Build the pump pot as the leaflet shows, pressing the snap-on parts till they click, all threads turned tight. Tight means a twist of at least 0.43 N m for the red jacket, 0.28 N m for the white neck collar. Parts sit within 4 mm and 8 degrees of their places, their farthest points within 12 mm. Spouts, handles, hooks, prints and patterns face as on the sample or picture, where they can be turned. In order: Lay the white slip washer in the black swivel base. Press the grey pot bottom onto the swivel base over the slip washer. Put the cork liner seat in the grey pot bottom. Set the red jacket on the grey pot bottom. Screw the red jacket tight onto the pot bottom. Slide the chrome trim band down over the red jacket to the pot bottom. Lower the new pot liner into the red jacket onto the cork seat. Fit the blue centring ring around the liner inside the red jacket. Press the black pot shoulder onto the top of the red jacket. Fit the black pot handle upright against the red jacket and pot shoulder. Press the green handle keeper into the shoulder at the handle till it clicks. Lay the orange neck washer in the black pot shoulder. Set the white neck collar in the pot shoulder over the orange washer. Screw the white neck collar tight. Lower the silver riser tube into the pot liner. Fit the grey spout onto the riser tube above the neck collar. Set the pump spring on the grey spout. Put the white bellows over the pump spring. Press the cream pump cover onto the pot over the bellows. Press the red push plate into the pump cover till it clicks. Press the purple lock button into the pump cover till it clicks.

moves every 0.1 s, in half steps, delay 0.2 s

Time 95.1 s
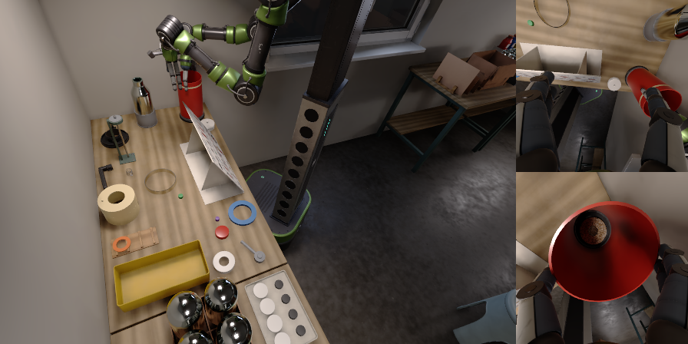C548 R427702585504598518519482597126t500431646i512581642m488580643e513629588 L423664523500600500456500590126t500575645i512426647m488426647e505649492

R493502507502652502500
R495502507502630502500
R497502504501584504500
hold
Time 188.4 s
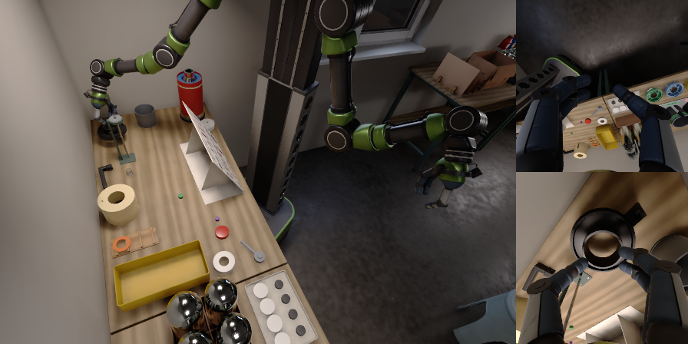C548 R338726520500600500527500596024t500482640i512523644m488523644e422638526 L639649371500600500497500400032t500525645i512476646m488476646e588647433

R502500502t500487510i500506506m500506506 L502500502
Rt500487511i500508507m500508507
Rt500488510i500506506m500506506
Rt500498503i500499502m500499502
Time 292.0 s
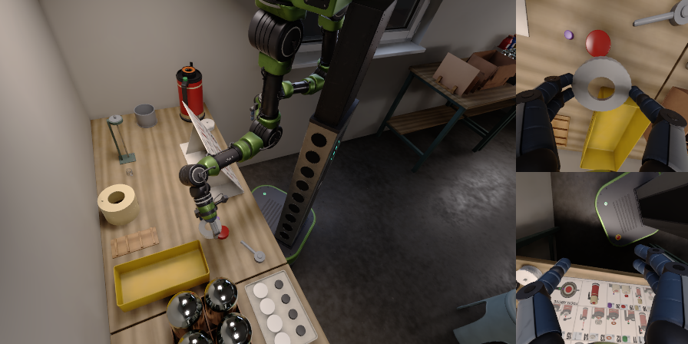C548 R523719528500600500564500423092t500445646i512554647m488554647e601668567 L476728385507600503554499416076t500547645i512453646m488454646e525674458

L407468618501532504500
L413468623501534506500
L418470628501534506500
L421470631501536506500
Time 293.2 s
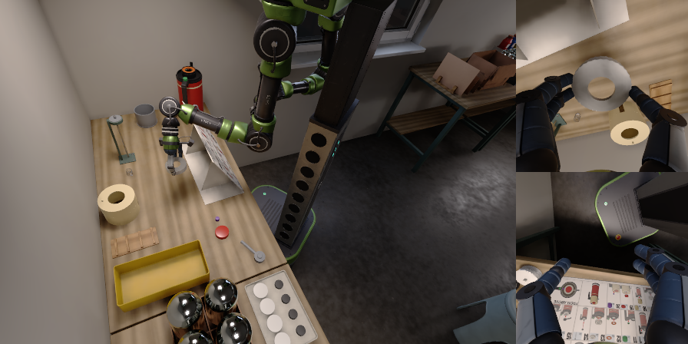C548 R522719528500600500564500423092t500445646i512554647m488554647e601668567 L435712446503600500499500400076t500547645i512453646m488454646e517674453

L444462639501536504500
L448462639501536504500
L450458640501536504500
L454456640501534504500
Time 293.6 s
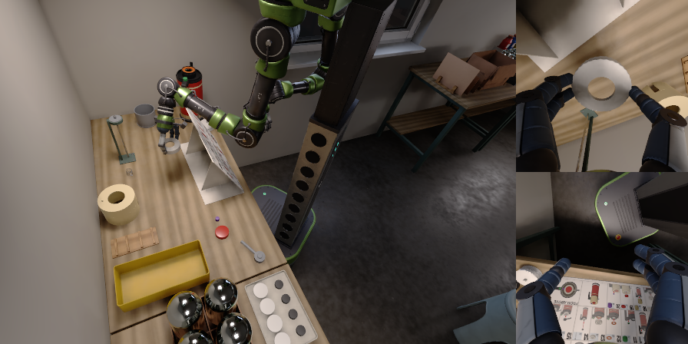C548 R522719528500600500564500423092t500445646i512554647m488554647e601668567 L425706468501600500478500403076t500547645i512453646m488454646e507673457

L459454639502532502500
L463452640502530502500
L468450641502530502500
L474446642502528502500
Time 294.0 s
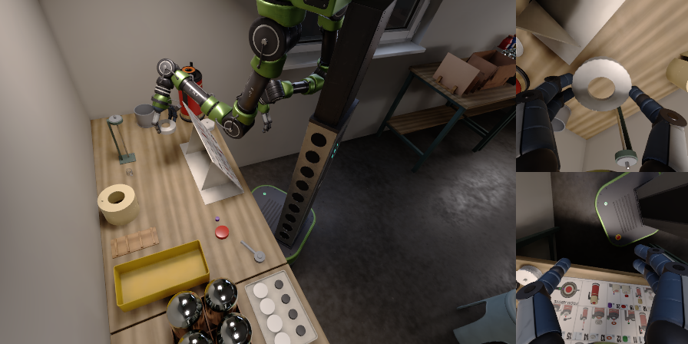C548 R522719528500600500564500423092t500445646i512554647m488554647e601668568 L417700491499600500459500409076t500547645i512453646m488454646e496670466

L481446641502528502500
L489444642502526500500
L497444641500524500500
L503444642500522500500
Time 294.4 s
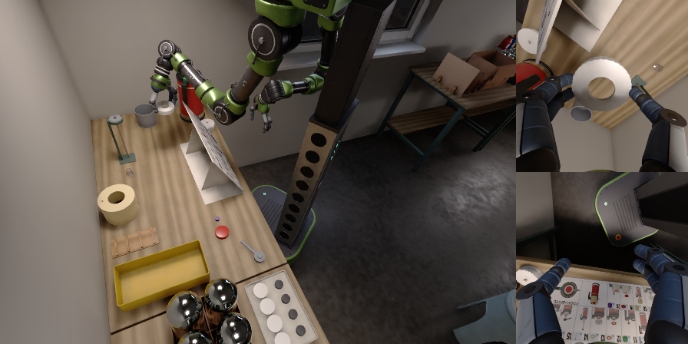C548 R522719528500600500564500423092t500445646i512554647m488554647e601668568 L412692515498600501445499417076t500547645i512453646m488454646e487664478

L511444642500522500500
L517446641500520500500
L527450640500518498500
L533456641500516498500
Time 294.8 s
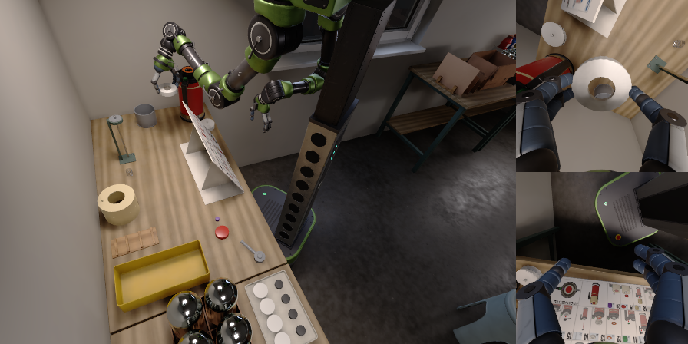C548 R522719528500600500564500423092t500445646i512554647m488554647e601668568 L411683538498600500434499425076t500547645i512453646m488454646e481656493

L543466641502514498500
L550476638502514498500
L553490631502512500500
L551500620500512500500
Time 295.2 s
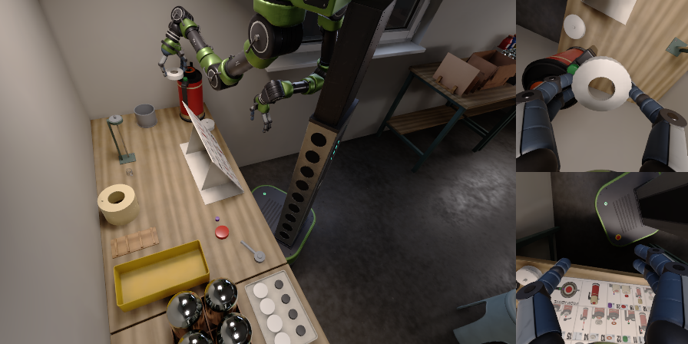C548 R523719528500600500564500423092t500445646i512554647m488554647e601668568 L416676562499600500427499432076t500547645i512453646m488454646e479644507

L543512596500510500500
L533520570
L520518540502504500500
L512510516
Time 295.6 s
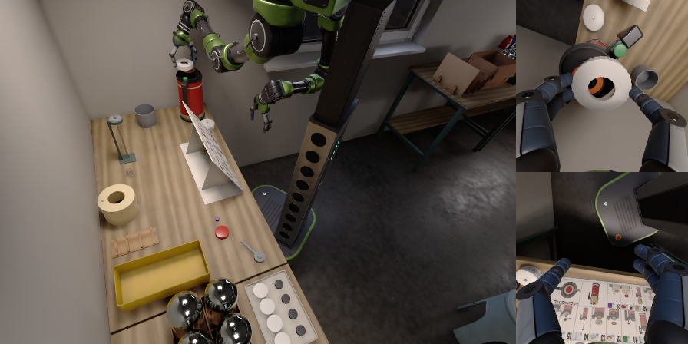C548 R523719528500600500564500423092t500445646i512554647m488554647e601668568 L424675583500600499422499437076t500547645i512453646m488454646e481633520

hold
hold
hold
hold
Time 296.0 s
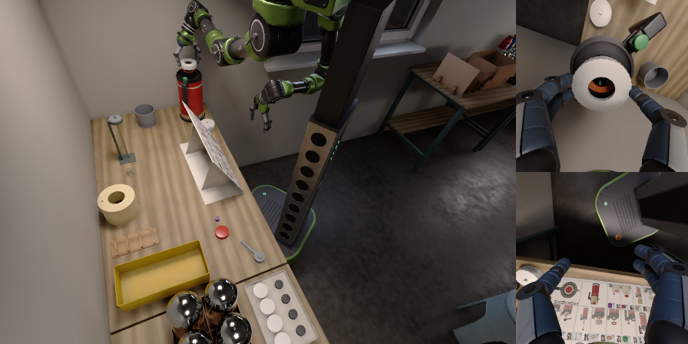C548 R523719528500600500564500423092t500445646i512554647m488554647e601668568 L427678588500600500421500438076t500547645i512453646m488454646e482630523

hold
L501498494
hold
hold
hold
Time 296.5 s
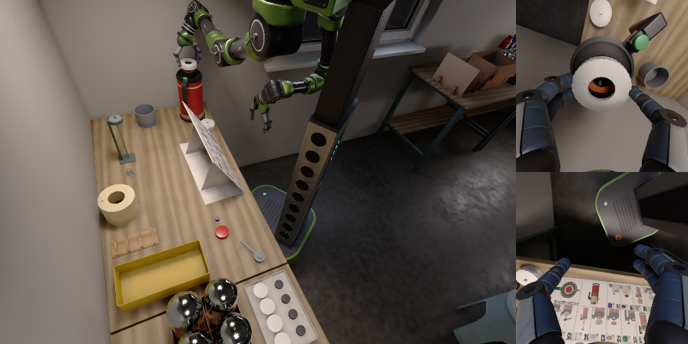C548 R523719528500600500564500423092t500445646i512554647m488554647e601668568 L427678588500600500421500438076t500547645i512453646m488454646e482630523

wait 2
L500502498
L500506498
L500510498
L503512496
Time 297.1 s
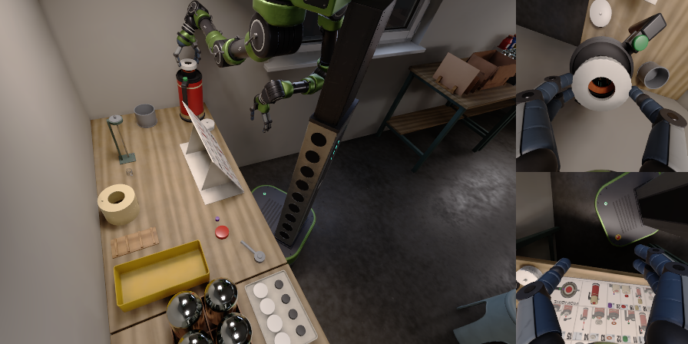C548 R523719528500600500564500423092t500445646i512554647m488554647e601668568 L427678588500600500421500438076t500547645i512453646m488454646e482630522

L503512496
L503514496
L500514498
L500514498
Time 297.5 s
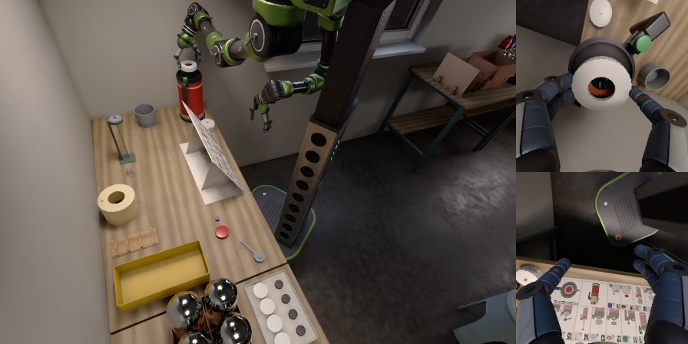C548 R523719528500600500564500423092t500445646i512554647m488554647e601668568 L427680588500600500421500438076t500547645i512453646m488454646e482630522

L500512498
L501512496
L501512496
hold
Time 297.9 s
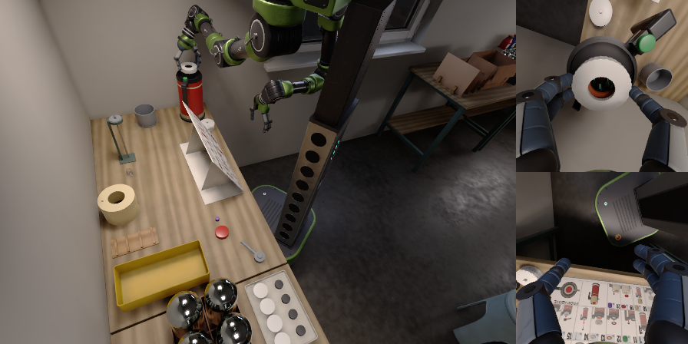C548 R523719528500600500564500423092t500445646i512554647m488554647e601668568 L427683588500600500421500438076t500547645i512453646m488454646e482630522

hold
hold
hold
L502500498500542500500
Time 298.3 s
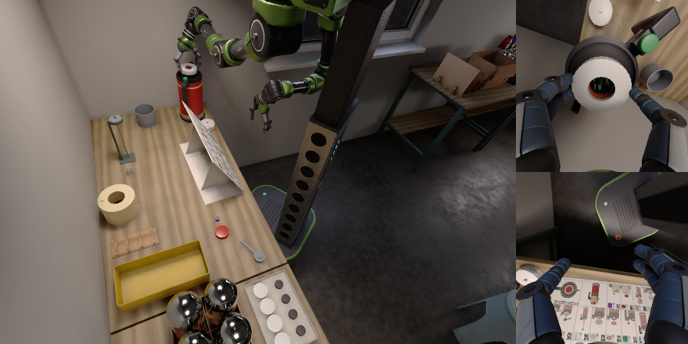C548 R523719528500600500564500423092t500445646i512554647m488554647e601668568 L427684588500600500421500438076t500547645i512454646m488454646e482631522

L502502498500582500500
L502502498500614500500
L501498496500626500500
L501498494500630502500
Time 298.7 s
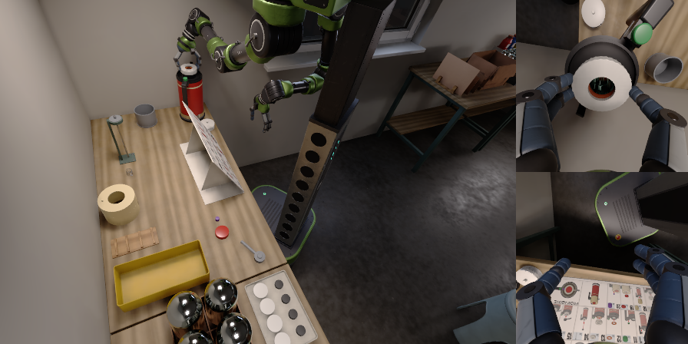C548 R523719528500600500564500423092t500445646i512554647m488554647e601668568 L427685588500600500411500454076t500547645i512454646m488454646e483635520

L501498494502632502500
L501498496502632502500
L499498496502624502500
L499498496502590502500
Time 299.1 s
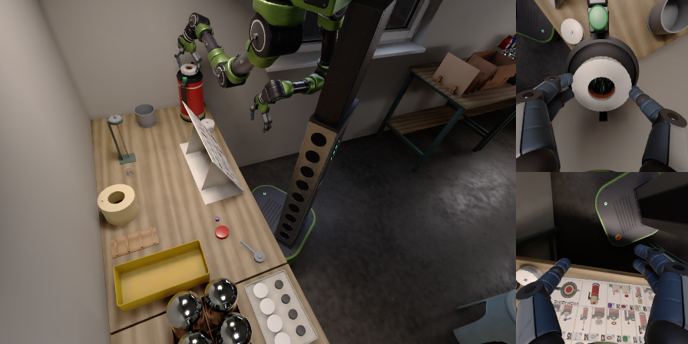C548 R523719528500600500564500423092t500445646i512554647m488554647e601668568 L427685588501600499405501532076t500547645i512454646m488454646e486646511

hold
L498498498502520500500
hold
hold
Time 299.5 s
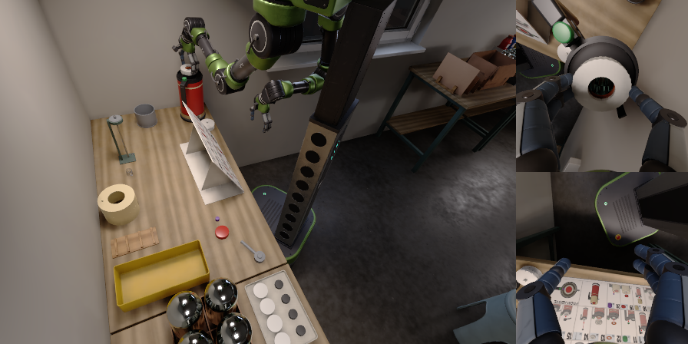C548 R523719528500600500564500423092t500445646i512554647m488554647e601668568 L427685588499600499431500572076t500547645i512454646m488454646e485650505

L498498498
Lt500488500i500511500m500510500
L503494496t500501500i500500501m500500501
Lt500502500i500498500m500499500
Lt500503500i500497500m500498500
L500496498500476500500t500503500i500497500m500497500
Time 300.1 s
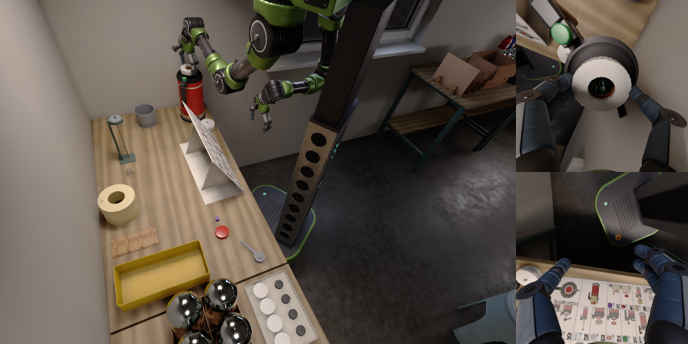C548 R523719528500600500564500423092t500445646i512554647m488554647e601668568 L427685588500600500432500573077t500548645i512453647m488453647e485650505

L496498497500438500500t500505500i500496500m500495500
L496498497500400500500t500504500i500497500m500496500
L496498497502378500500m500498500
L498496500502370502500t500500501
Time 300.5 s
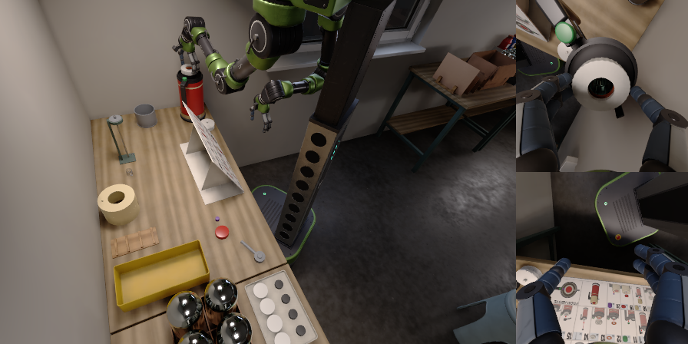C548 R522719528500600500564500423092t500445646i512554647m488554647e601668568 L427684588500600499424500565084t500551645i512449647m488450647e486650506

L500498498502368502500
L500496498500368502500
L500496498500368502500
L500496498500370502500
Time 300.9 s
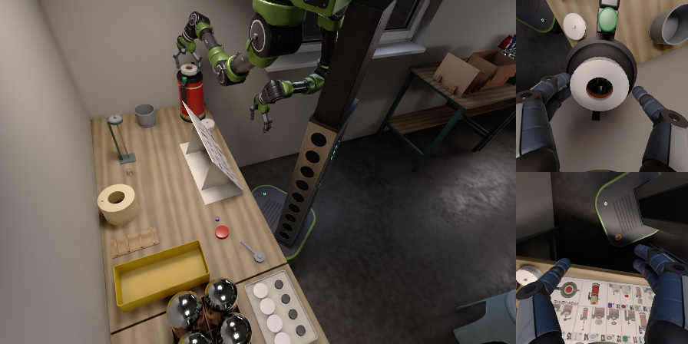C548 R523719528500600500564500423092t500445646i512554647m488554647e601668568 L427685588501600500400501500088t500553646i512448647m488448647e486643513

L499496496500372502500
L499496496500390502500
L499496494498428502500
L501496494498464500500
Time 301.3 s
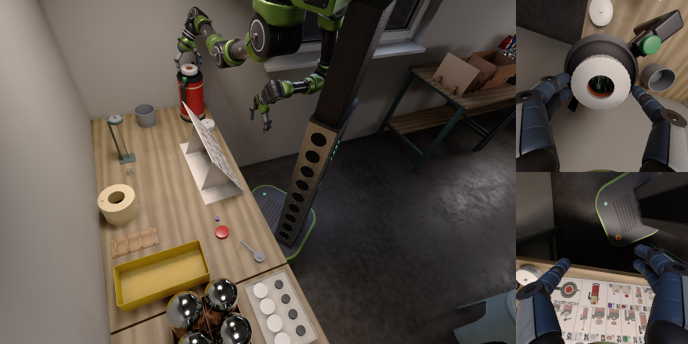C548 R523719528500600500564500423092t500445646i512554647m488554647e601668568 L427685588500600501426501432088t500553646i512448647m488448647e481629523

hold
hold
hold
L505498495
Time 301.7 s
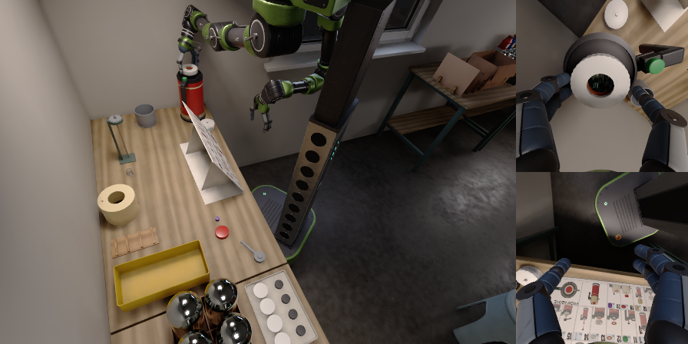C548 R523719528500600500564500423092t500445646i512554647m488554647e601668568 L426684588500600500451500413088t500553646i512448647m488448647e477616528

L509498495
hold
hold
L503498496
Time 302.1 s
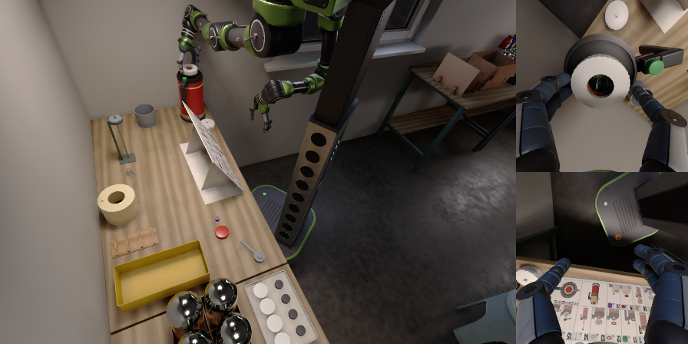C548 R523719528500600500564500423092t500445646i512554647m488554647e601668568 L427684588500600500452500413088t500553646i512448647m488448647e477617528

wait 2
Lt500496500i500505500m500505500
L501496496
hold
L501498496502506500500t500496500i500505500m500505500
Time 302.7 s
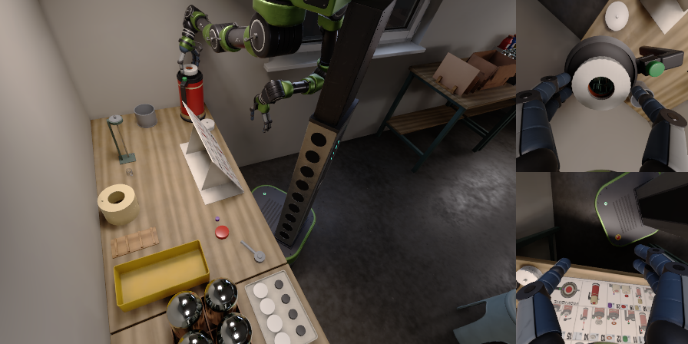C548 R523719528500600500564500423092t500445646i512554647m488554647e601668568 L427684588500600500451500413087t500552646i512448647m488448647e478618528

L501502496502542500500t500496500i500505500m500505500
L500502498500582500500i500501500m500500499
L503502496500614500500t500498500i500502500m500501500
L503502494500628502500t500492500i500506500m500505500
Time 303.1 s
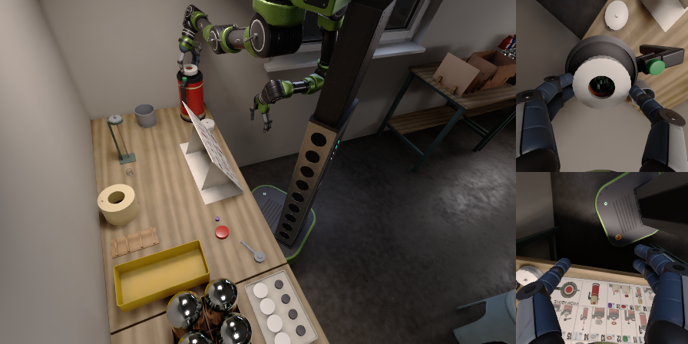C548 R523719528500600500564500423092t500445646i512554647m488554647e601668568 L427684588500600500450500414079t500549646i512452647m488453647e478621527

L501502494500632502500t500487499i500510500m500510500
L501502496500634502500t500486499i500511500m500510500
L501502496500634502500t500485499i500512500m500511500
L501502496502634502500
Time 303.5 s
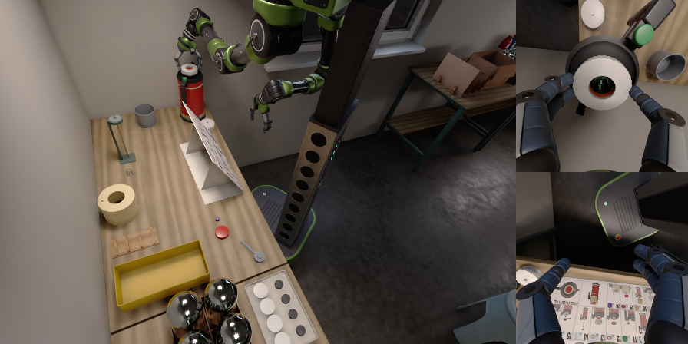C548 R523719528500600500564500423092t500445646i512554647m488554647e601668568 L428685588501600500406501467076t500547646i512454647m488454647e484638518

L501502496502634502500
L501502496502626502500
L498500498502592502500
hold
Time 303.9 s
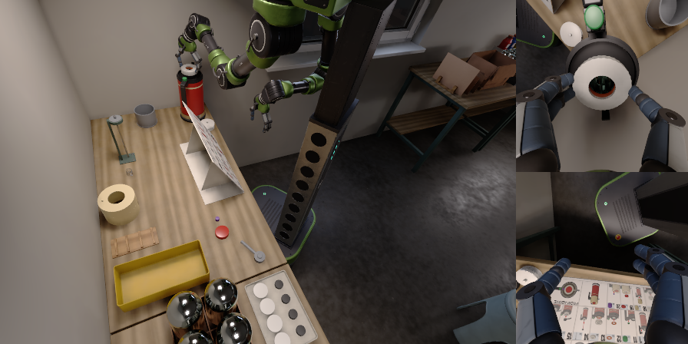C548 R523719528500600500564500423092t500445646i512554647m488554647e601668568 L428685588501600499408501540075t500547645i512454647m488455647e486648509

hold
hold
hold
hold
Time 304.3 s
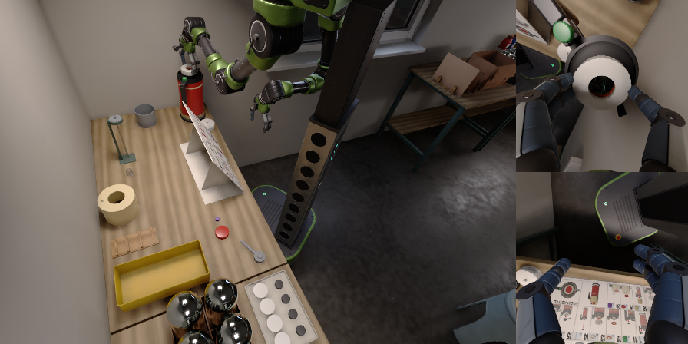C548 R523719528500600500564500423092t500445646i512554647m488554647e601668568 L428685588499600499431500572075t500547646i512454647m488454647e486650505

L501498496t500493500i500506500m500506500
L503494496t500501500i500501500m500501500
Lt500502500i500498500m500498500
L502494498500492500500t500502500i500497500m500497500
L500498498500458500500t500503500i500496500m500496500
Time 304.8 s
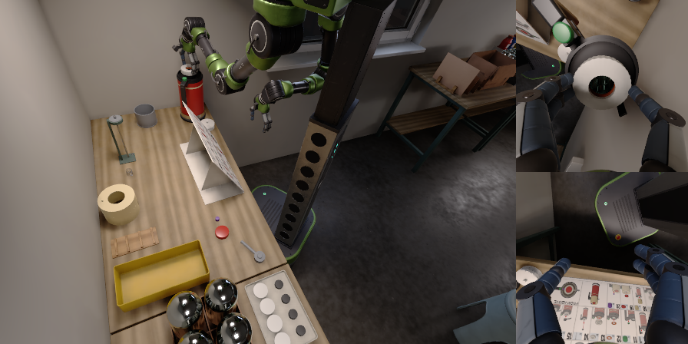C548 R523719528500600500564500423092t500445646i512554647m488554647e601668568 L428684588500600500431500573077t500548646i512453647m488454647e485650505

L499502496500418500500t500505500i500496500m500496500
L499504496502388500500t500504500
L498500498502374500500
L500498500502370502500
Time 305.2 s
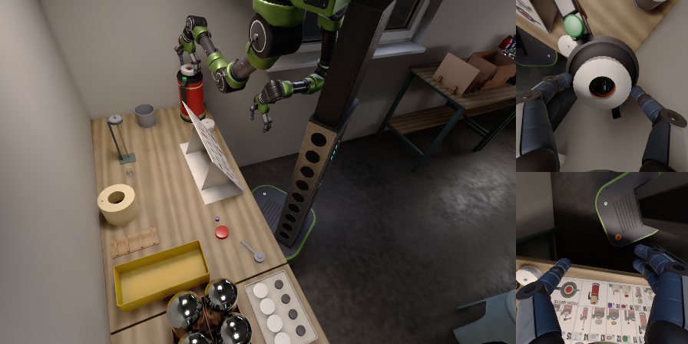C548 R523719528500600500564500423092t500445646i512554647m488554647e601668568 L428685588500600499414501552085t500552646i512449647m488450647e486649506

L500498498500368502500
L500498498500368502500
L500496498500368502500
L499496496500370502500
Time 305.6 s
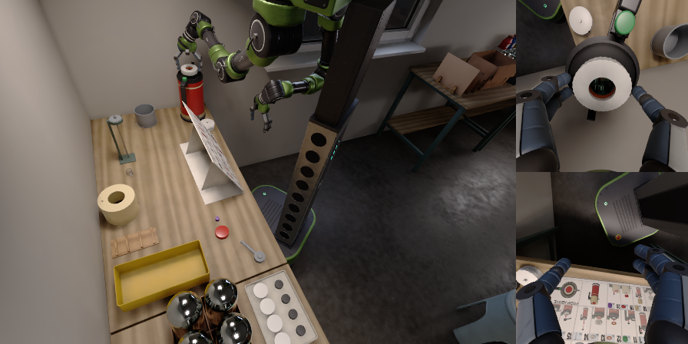C548 R523719528500600500564500423092t500445646i512554647m488554647e601668568 L428685588501600500402501481087t500553646i512448647m488449647e486642514

L499496496500378502500
L499496494498408502500
hold
L501496494500478500500
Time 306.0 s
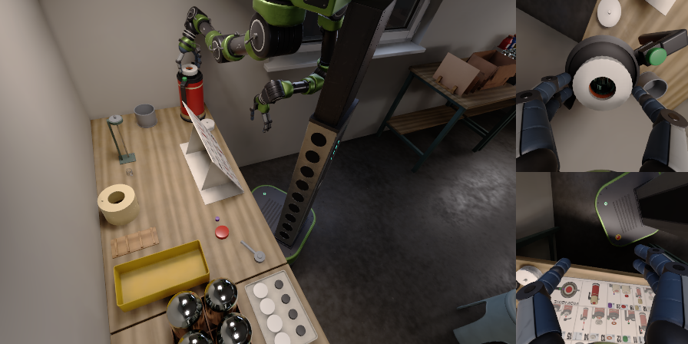C548 R523719528500600500564500423092t500445646i512554647m488554647e601668568 L428685588500600501433501426087t500553646i512448647m488449647e481627524

L503496494
hold
hold
hold
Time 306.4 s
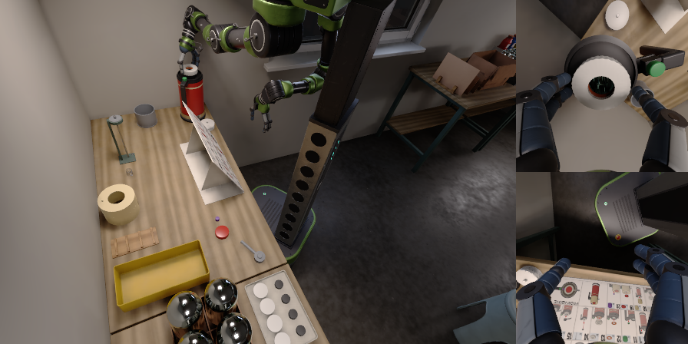C548 R523719528500600500564500423092t500445646i512554647m488554647e601668568 L427685588500600500452500412087t500553646i512448647m488449647e478619528

Lt500495500i500504500m500504500
L501498496
Li500504500m500504500
L501498496500508500500t500495500i500505500m500505500
L500500498500542500500t500495500
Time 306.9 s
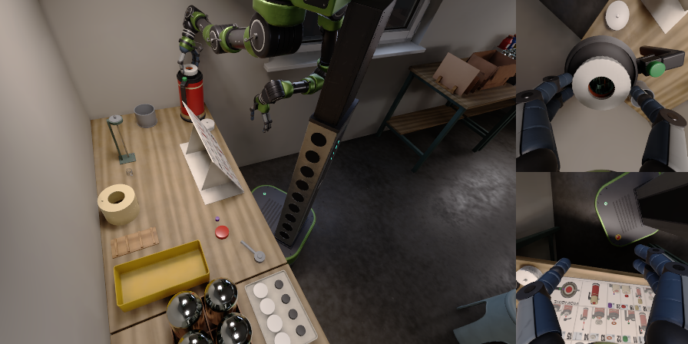C548 R523719528500600500564500423092t500445646i512554647m488554647e601668568 L427685588500600500452500413081t500549646i512451647m488452647e478619527

L502502498500582500500t500499500i500501500m500500499
L503502496500612500500t500495500i500503500m500503500
L501500496500628502500t500489500i500507500m500507500
L501500496500632502500t500485499i500510500m500510500
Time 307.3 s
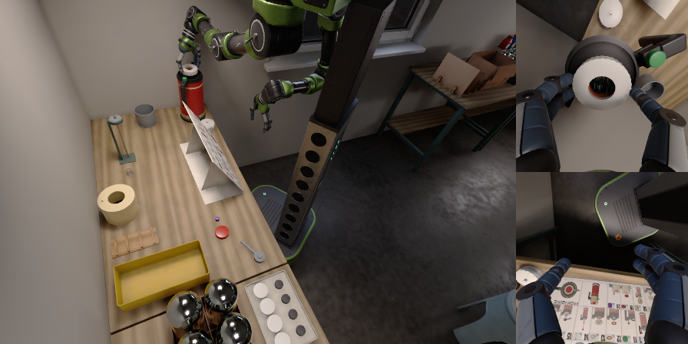C548 R523719528500600500564500423092t500445646i512554647m488554647e601668568 L427685588500600500430501428079t500549645i512453647m488453646e480625525

L501500496500634502500
L501500496500634502500t500484499i500511500m500511500
L502500498502634502500t500485499
L502500498502634502500
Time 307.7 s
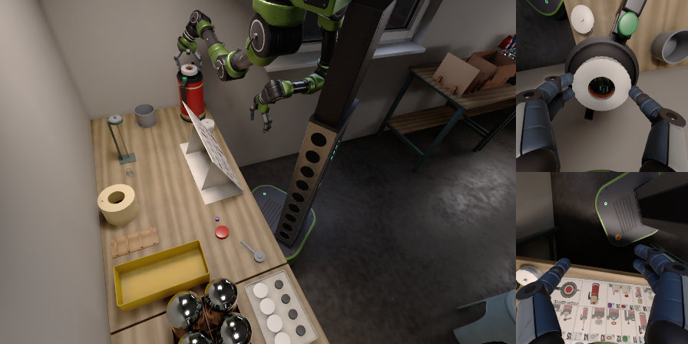C548 R523719528500600500564500423092t500445646i512554647m488554647e601668568 L427685588501600500401501485076t500547645i512454647m488454646e485641515

L502500498502628502500
L500500498502592502500
L500500498504552501500
hold
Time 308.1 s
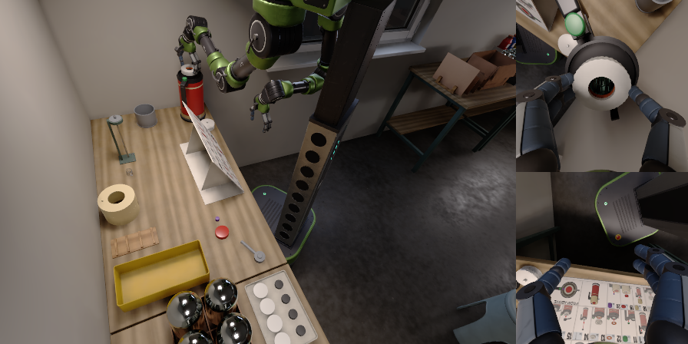C548 R523719528500600500564500423092t500445646i512554647m488554647e601668568 L428685588500600499422501562076t500547645i512454647m488454647e486649507

hold
hold
hold
L503496496t500492500i500505500m500506500
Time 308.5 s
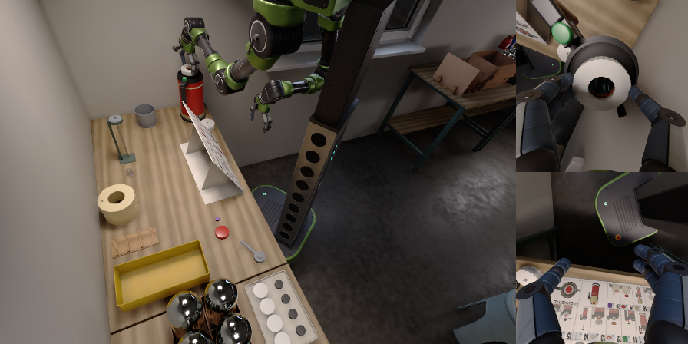C548 R523719528500600500564500423092t500445646i512554647m488554647e601668568 L428685588500600500432500573076t500547645i512454647m488454647e485650505

L503494496t500501500i500500501m500500501
Lt500502500i500498500m500498500
L502494498500492502500t500502500i500497500m500497500
L501498496500458502500t500503500i500496500m500496500
L500500498500418500500t500504500m500496500
L498502498500388500500i500497500
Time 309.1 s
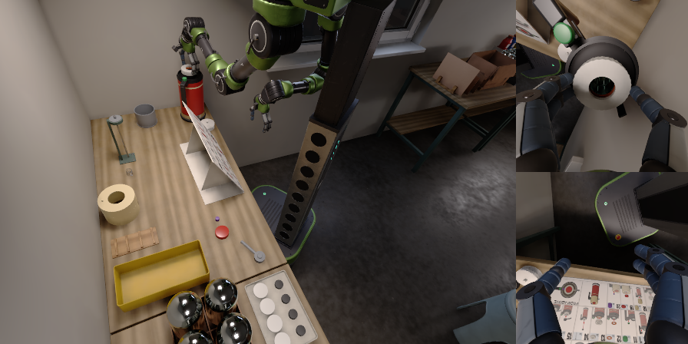C548 R523719528500600500564500423092t500445646i512554647m488554647e601668568 L428685588500600500431500572080t500550645i512452647m488452647e486650505

L498500498500374500500
L498498498500368502500
L500498498500368502500
L500496498499368504500
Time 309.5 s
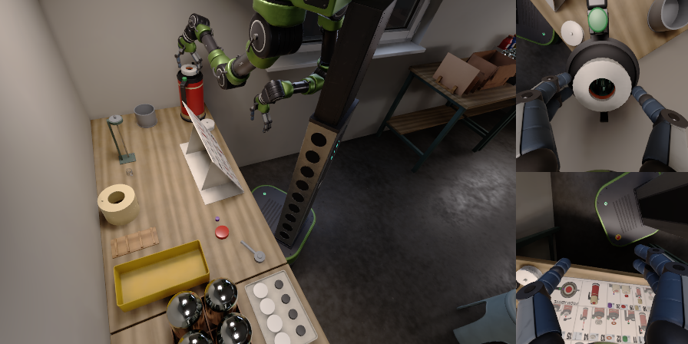C548 R523719528500600500564500423092t500445646i512554647m488554647e601668568 L428685587501600500402501519087t500553645i512449647m488449647e486647510

L500496498499368504500
L501496496500370502500
L501496496500376502500
L499496494500408502500
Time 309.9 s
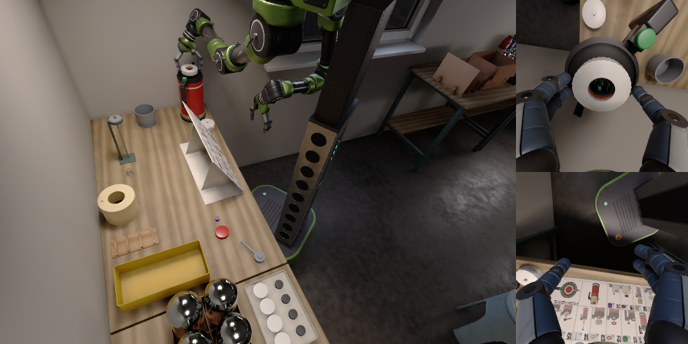C548 R523719528500600500564500423092t500445646i512554647m488554647e601668568 L428685588500600500416501447087t500553645i512448647m488449647e484636519

hold
L501496494500478500500
hold
hold
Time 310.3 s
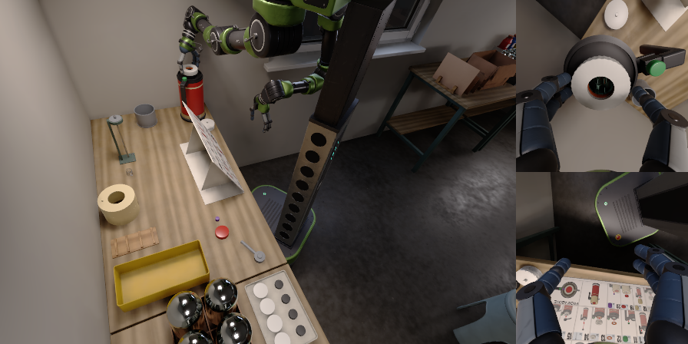C548 R523719528500600500564500423092t500445646i512554647m488554647e601668568 L427685587499600500450500413087t500553645i512448647m488449647e478620527

hold
Lt500495500i500504499m500504499
hold
Lt500495500m500504500
L501498496500508500500t500495500i500505500m500506500
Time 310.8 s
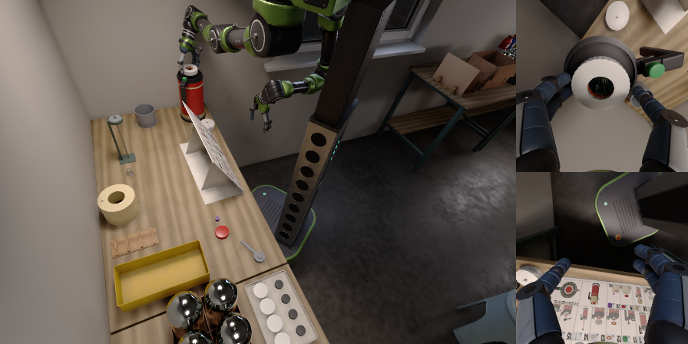C548 R523719528500600500564500423092t500445646i512554647m488554647e601668568 L427685587500600500452500412086t500553645i512449647m488449647e478619528

L501500496500542500500t500495500i500506500m500501500
L501502496500582500500t500499500i500501500
L501502496500614500500t500495500i500504500m500504500
L501502496500628502500t500489499i500508500m500509500
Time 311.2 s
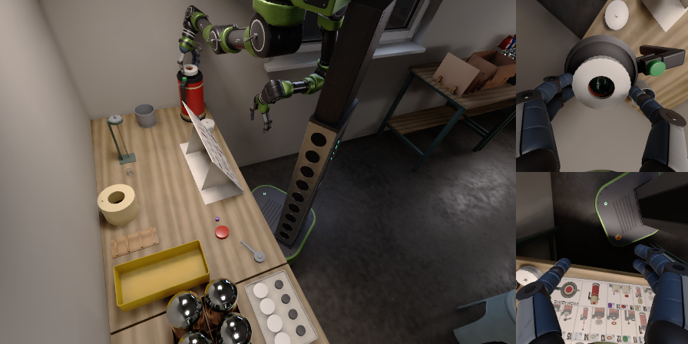C548 R523719528500600500564500423092t500445646i512554647m488554647e601668568 L427685588500600500450500414078t500548645i512452646m488453646e479621527

L501500496500632502500t500485499i500511500m500511500
L499500496500634502500i500511500
L498500498500634502500t500485499i500513500m500512500
L500500498502634502500
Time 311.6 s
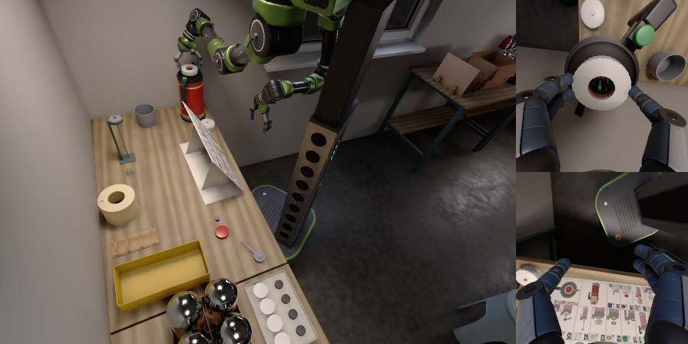C548 R523719528500600500564500423092t500445646i512554647m488554647e601668568 L427685588501600500409501458076t500547645i512453646m488454646e484638518

L500502498502634502500
L500500498502628502500
L498500498502592502500
L498500500504552503500
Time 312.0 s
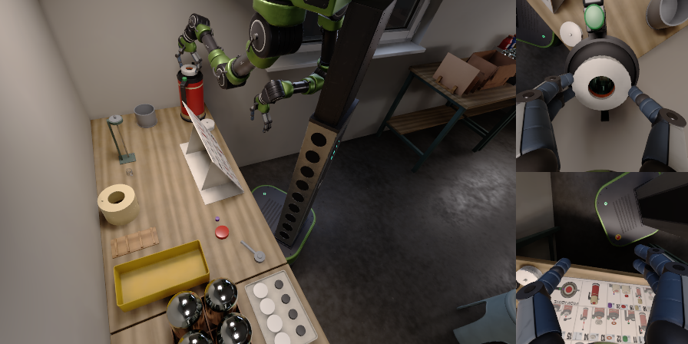C548 R523719528500600500564500423092t500445646i512554647m488554647e601668568 L428685588501600499408501540075t500546645i512454646m488454647e486648509

hold
hold
hold
hold
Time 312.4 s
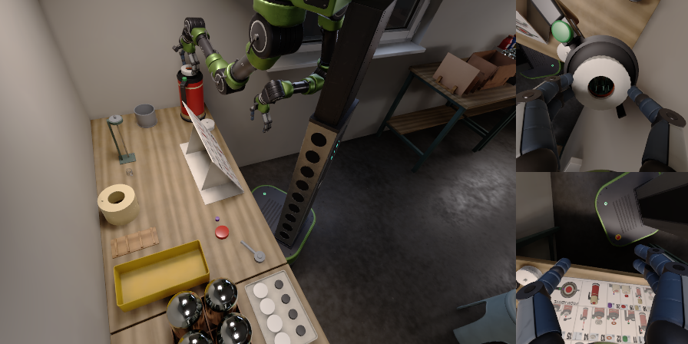C548 R523719528500600500564500423092t500445646i512554647m488554647e601668568 L428685588499600500431500573075t500546645i512453647m488454647e485650505

L500498498500500500500t500493500i500506500m500506500
L503494496t500501500i500501500m500501500
Lt500502500i500499500m500499500
L503494496502492502500t500503500i500497500m500497500
